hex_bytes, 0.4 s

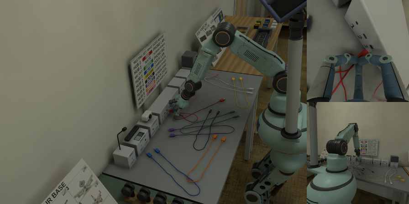R 26 1135 1586, -46 86 23, 6 -23 97, 1, tips 0 -7 133, 6 4 129, -7 7 133. Base. Camera 1977, -5 55 83, 100 9 0

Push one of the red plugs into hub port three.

856821834800800800FFF800800800800800800800800800800800800
